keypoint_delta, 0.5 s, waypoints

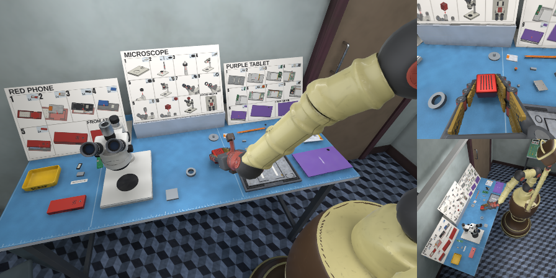R 50 652 588, -26 64 72, 94 0 35, 47. Base. Camera 695, 1 69 72, 100 -1 0

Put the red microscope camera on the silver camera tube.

R379365462515499510499499498 B500500500
